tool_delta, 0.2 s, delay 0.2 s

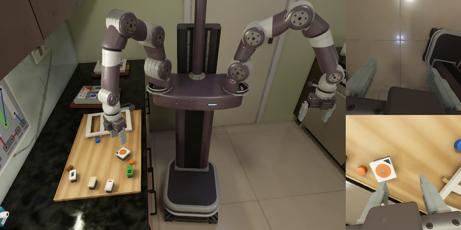R -259 680 725, -1 100 1, -76 -1 65, 59. L 628 632 788, 0 100 0, -100 0 6, 94. Base. Camera 770, -1 61 79, 100 2 0

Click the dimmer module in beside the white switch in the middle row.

R518459514501500488500 L500500500500500500500 B500500500
